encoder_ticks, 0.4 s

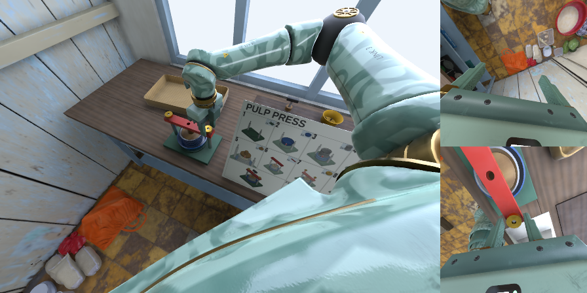R joints 102 37 -103 109 -120 95 19, 464 -150 150, -1 0 -100, 41 -91 0, 40. L joints 104 3 70 104 29 137 18, 326 554 330, 0 0 -100, 0 100 0, 110. Torso joints 276. Base. Head -28 58. Camera 153 -32 556, 47 -25 -85, -47 -88 0
3206,2471,881,3284,681,3123,2265,40,3236,2085,2849,3235,2373,3610,2256,110,276,0,0,2048,1729,2708

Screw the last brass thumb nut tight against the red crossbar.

3261,2459,814,3283,738,3064,1689,0,3236,2084,2849,3235,2373,3610,2256,110,276,0,0,2048,1730,2707
